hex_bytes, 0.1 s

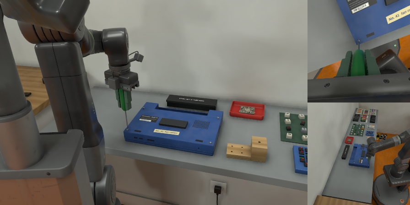R -125 472 873, 1 100 0, 80 -1 -60, 24. Base. Camera 1438, -3 47 88, 100 5 0

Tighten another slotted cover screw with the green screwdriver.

8068057F38078048AEFFF800800800
